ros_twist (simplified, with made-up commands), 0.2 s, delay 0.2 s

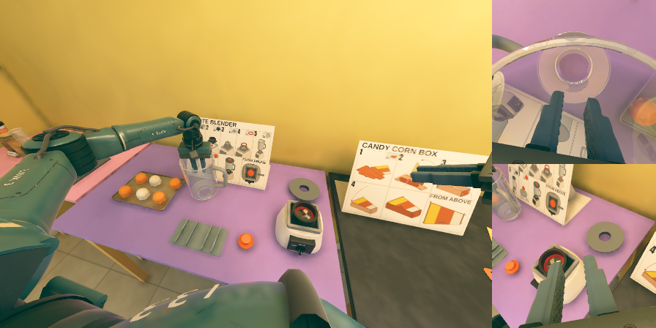R 436 -261 378, 53 61 -59, 76 -65 1, 21. L 546 334 157, -1 1 -100, -29 96 1, 22. Base. Head 15 40. Camera 111 22 606, 74 20 -64, 26 -97 0

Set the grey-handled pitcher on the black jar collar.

right_twist: {linear: {x: 0.000, y: 0.000, z: 0.000}, angular: {x: 0.00, y: 0.00, z: 0.00}}
right_gripper: {position: 0.021}
left_twist: {linear: {x: 0.000, y: -0.002, z: -0.002}, angular: {x: 0.01, y: 0.00, z: 0.00}}
left_gripper: {position: 0.080}
cmd_vel: {linear: {x: 0.000, y: 0.000}, angular: {z: 0.00}}
head: {pan: 0.00, tilt: 0.00}
